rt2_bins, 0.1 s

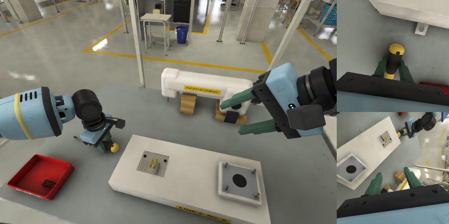R 404 -112 289, 33 56 -76, 38 66 65, 60. L 475 279 17, 0 1 -100, -98 20 1, 32. Base. Head 6 45. Camera 161 8 530, 71 7 -70, 10 -99 0

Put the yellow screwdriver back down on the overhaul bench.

0 128 128 128 128 128 128 116 128 128 128 128 128 128 202 128 128 128 128 128
